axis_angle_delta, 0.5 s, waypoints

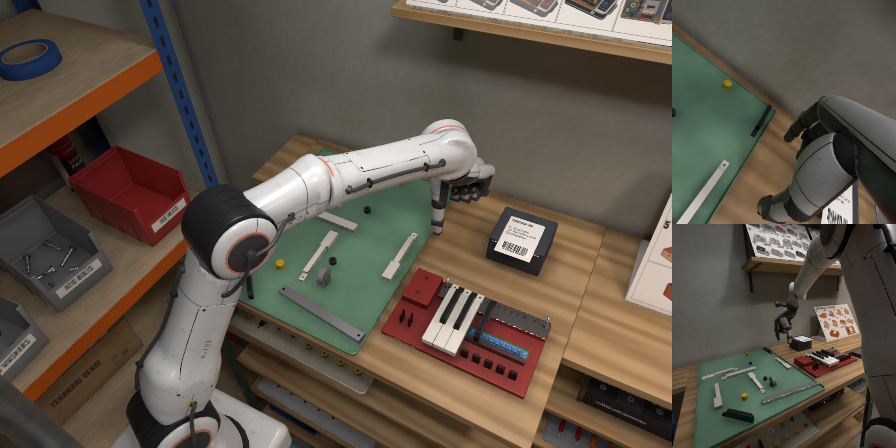R 717 -224 989, -4 1 -100, 100 0 -4, 66, tips 22 6 176, 21 126 178, 9 62 105, -14 57 94, -30 56 84. Base. Camera -86 -450 1801, 58 38 -71, 47 -88 -9

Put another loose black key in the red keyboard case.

position: 9.9 5.2 -2.8; rotation: -0.17 0.29 0.94 1.7; gripper: 6.6; thumb: 0.0 0.1 0.0; index: 0.0 0.0 0.0; middle: 0.0 0.1 0.0; ring: -0.1 0.0 0.0; little: 0.0 0.0 0.1
base: 0.0 0.0 0.0
